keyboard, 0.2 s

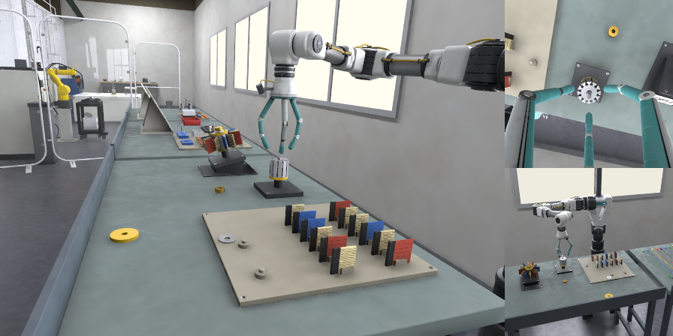R 90 197 1013, 0 100 0, -5 0 100, 68, tips 0 -40 200, 35 21 199, -35 21 199. Base. Camera 1179, 1 25 97, 100 -4 0

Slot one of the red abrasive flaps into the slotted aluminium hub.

> r1 s1 thumb 0 -1 0
